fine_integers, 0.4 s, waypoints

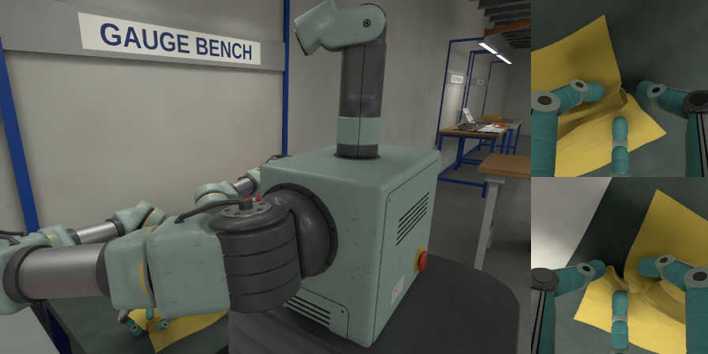R 402 -40 873, 0 -6 -100, 3 100 -6, 36, tips 0 -25 145, 26 14 144, -20 12 144. L 411 162 874, 0 5 -100, 3 100 5, 39, tips 0 28 145, 22 -13 144, -25 -14 144. Base. Camera -167 452 1372, 62 -74 -26, -77 -64 0
40183,-4048,87344,-536,-31366,894,3594,0,-2450,14480,2589,1447,14378,-2039,1219,14399,41091,16164,87381,550,31378,810,3915,0,2842,14542,2248,-1283,14440,-2490,-1369,14438,0,0,0

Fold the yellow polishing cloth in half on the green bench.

40080,-3983,87288,-523,-31380,906,2650,0,-1552,14530,2581,1483,14567,-1730,1001,14517,40975,16075,87338,576,31384,827,5717,0,3317,14659,3454,-1971,14776,-3189,-1946,14791,-5,-1,4
